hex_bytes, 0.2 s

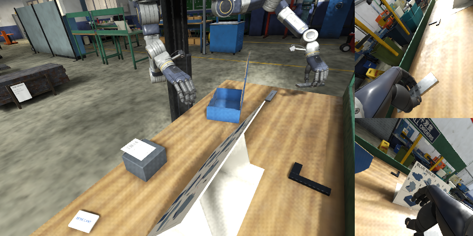R 12 318 645, 15 97 -21, 59 -26 -77, 45, tips 15 17 124, 21 77 125, 4 77 125, -12 77 121, -28 80 109. L 671 408 907, 0 100 0, -12 0 99, 26, tips 16 -26 124, 20 -67 125, 4 -66 125, -12 -65 121, -27 -62 109. Base. Camera 521, -4 53 85, 100 8 0

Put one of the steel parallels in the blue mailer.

8088017FE8008008008748008008008008008008008008008008008008008008007FA803803800800800E268008008008008008008008008008008008008008008007F87EB807
